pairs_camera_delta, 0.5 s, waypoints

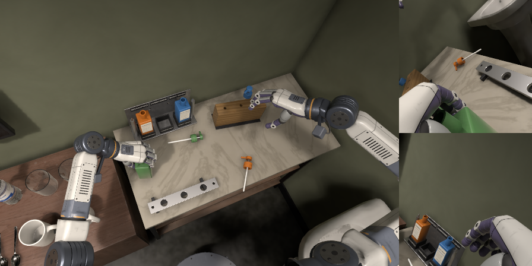R 189 -53 832, -54 36 76, -66 -74 -12, 62, tips 15 8 124, 21 85 125, 4 86 125, -13 86 122, -28 88 109. L -204 115 981, 13 42 90, -99 12 9, 49, tips 15 -12 125, 21 -76 126, 4 -77 126, -13 -77 122, -28 -78 109. Camera 1055, 8 -43 -90

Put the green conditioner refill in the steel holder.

R: position x=+0 y=+0 z=+0 grip=-1 thumb thumb_x=+0 thumb_y=+0 thumb_z=+0 index index_x=+0 index_y=+0 index_z=+0 middle middle_x=+0 middle_y=+0 middle_z=+0 ring ring_x=+0 ring_y=+0 ring_z=+0 little little_x=+0 little_y=+0 little_z=+0 | L: position x=+1 y=-3 z=-6 grip=-18 thumb thumb_x=+2 thumb_y=-32 thumb_z=-7 index index_x=-1 index_y=+17 index_z=-3 middle middle_x=+0 middle_y=+10 middle_z=-2 ring ring_x=+0 ring_y=+5 ring_z=-1 little little_x=+0 little_y=+7 little_z=+0
